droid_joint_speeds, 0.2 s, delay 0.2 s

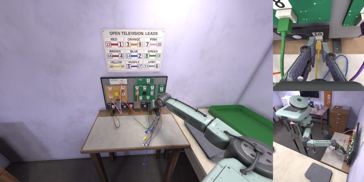R joints 72 99 -91 99 81 -47 36, 872 -174 88, 68 10 -73, 1 -99 -12, 13. Torso joints 604. Base. Head -3 27. Camera 247 -5 564, 89 -5 -45, -5 -100 0

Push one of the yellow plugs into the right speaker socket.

[0.02, -0.04, -0.01, 0.04, -0.17, 0.09, 0.09, 1.00, 0.000, 0.000, 0.000, 0.00, 0.00, 0.00]
